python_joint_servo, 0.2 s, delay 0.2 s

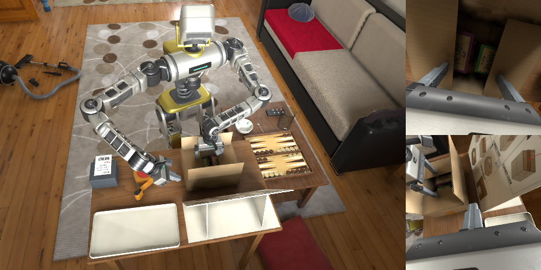R joints 79 76 -92 95 -55 55 113, 457 -299 202, 23 63 -74, 94 -34 0, 0. L joints 75 0 -96 87 75 -84 69, 363 -84 111, 0 0 -100, -34 -94 0, 109. Torso joints 445. Base. Camera 1025 -552 1215, -54 35 -76, 50 86 4
right.servo_j([1.383, 1.329, -1.611, 1.667, -0.955, 0.956, 1.976])
right.gripper.move(0.000)
left.servo_j([1.301, -0.006, -1.673, 1.512, 1.301, -1.461, 1.199])
left.gripper.move(0.109)
torso.move(0.445)
base.move(0.000, 0.000, 0.000)

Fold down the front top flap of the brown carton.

right.servo_j([1.371, 1.247, -1.625, 1.704, -1.025, 0.869, 2.086])
left.servo_j([1.297, -0.007, -1.676, 1.510, 1.301, -1.457, 1.198])
